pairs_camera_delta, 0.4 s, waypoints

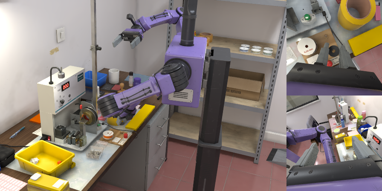R -98 -252 1704, -45 60 -66, -87 -14 47, 94. L -120 145 1908, -32 61 73, 82 -21 53, 30. Base. Camera 1007, 4 -91 -41

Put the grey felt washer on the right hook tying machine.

R: position x=+0 y=+0 z=+0 | L: position x=-19 y=-24 z=-6 rotation rx=+0.0 ry=-1.5 rz=-0.9 grip=-30 | base forward=+0 left=+0 turn_left=+0.0
